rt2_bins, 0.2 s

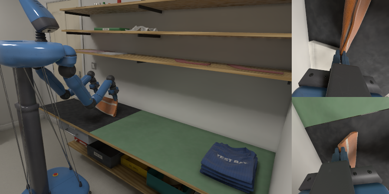R 612 -136 173, 29 0 -96, -96 0 -29, 7. L 614 151 174, 29 0 -96, -96 0 -29, 7. Base. Camera -628 -1416 758, 77 57 -30, 60 -80 4

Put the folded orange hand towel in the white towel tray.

0 130 128 143 128 117 128 240 130 128 143 128 117 128 241 128 128 128
